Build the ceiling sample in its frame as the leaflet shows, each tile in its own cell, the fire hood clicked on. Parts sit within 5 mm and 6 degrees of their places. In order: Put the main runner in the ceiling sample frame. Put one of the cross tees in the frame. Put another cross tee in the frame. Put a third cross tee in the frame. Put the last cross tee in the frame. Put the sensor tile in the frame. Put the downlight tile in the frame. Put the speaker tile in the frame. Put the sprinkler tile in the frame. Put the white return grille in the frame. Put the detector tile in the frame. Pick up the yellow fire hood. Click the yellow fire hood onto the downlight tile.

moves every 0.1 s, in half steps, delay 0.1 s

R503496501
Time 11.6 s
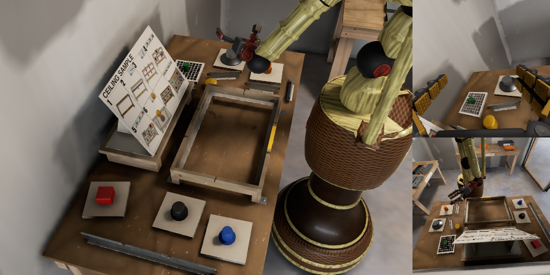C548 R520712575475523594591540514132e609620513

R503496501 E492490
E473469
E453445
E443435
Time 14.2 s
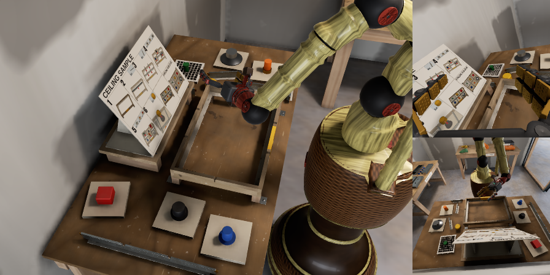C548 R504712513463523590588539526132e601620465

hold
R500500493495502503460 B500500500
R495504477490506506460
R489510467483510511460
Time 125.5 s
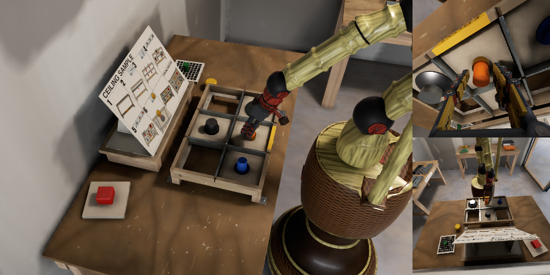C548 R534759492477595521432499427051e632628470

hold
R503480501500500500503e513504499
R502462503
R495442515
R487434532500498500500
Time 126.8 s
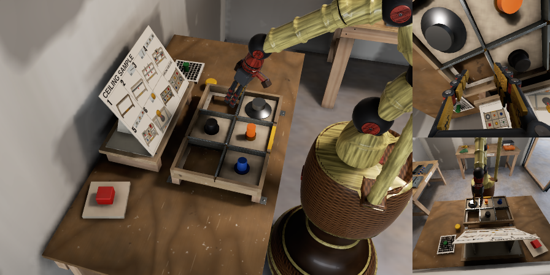C548 R518745524474595519439499421054e619626475

R451498602502492503500
R451498602502492503500
R451496602504492502500
R450496600504492502500
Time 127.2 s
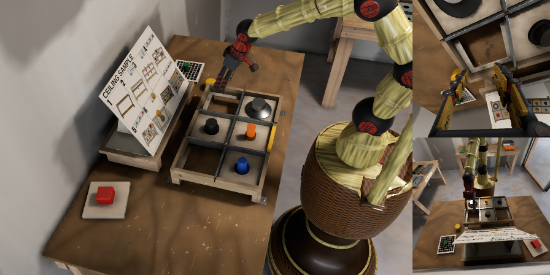C548 R508745545472594518443499418054e606628485

R450496600502492503500
R448498601503492505500
R450498600505492504500
R450496600504492502500
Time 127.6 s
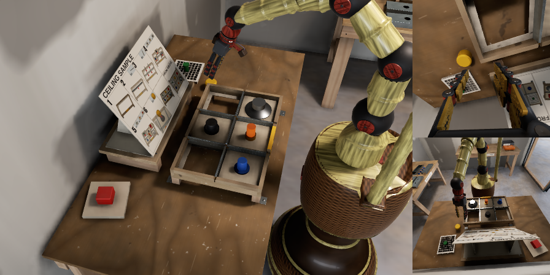C548 R498745566470594517448499414054e594634497

R448496598502492503500
R448500598502492503500
R451506595502492503500
R453512591504492502500
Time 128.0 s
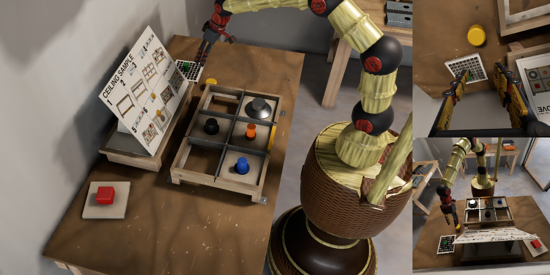C548 R487745587468593516454499411054e584642511

R454524581504494502500
R456536570502494503500
R463552554502496503500
R470558538
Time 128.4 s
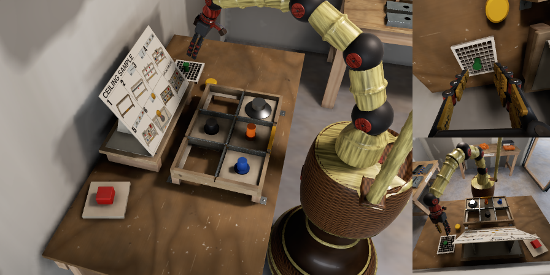C548 R478750605467593514458499409054e574654525

R481552519
R490536506504500502500
R497516499
hold
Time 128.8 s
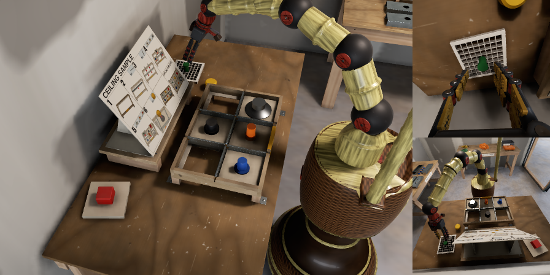C548 R474761611466593515459500409054e569663530

hold
hold
hold
hold
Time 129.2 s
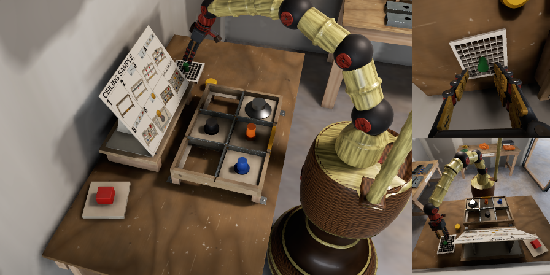C548 R473762611465593515459500409054e569663530

R501496494
R500494493
hold
R502496496
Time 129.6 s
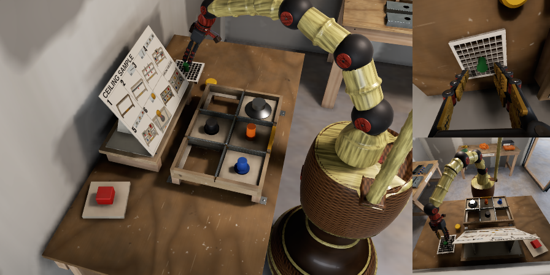C548 R473762611465593516459500409054e569663530

hold
hold
R499506498e486508511
R494518499500498500500
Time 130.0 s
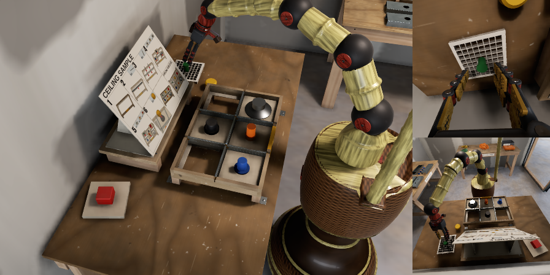C548 R473762611465593515459500409054e569663530

R487532501
R485546502
R483544503
R485538502
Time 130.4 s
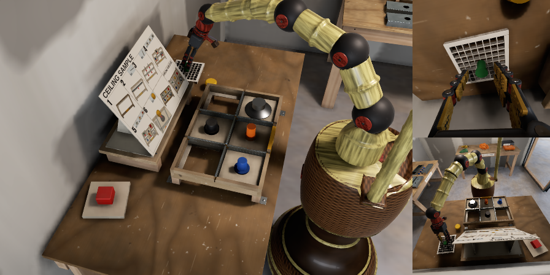C548 R470771611466593515460500408054e566667532

R488526503
R493520500
R497508499
hold
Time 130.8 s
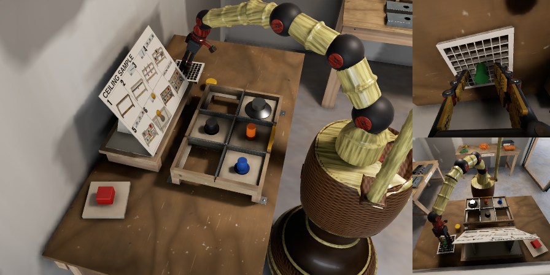C548 R468777612466593515460500408054e563672534

hold
hold
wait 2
R501494497500500500460
R501494497500500500460
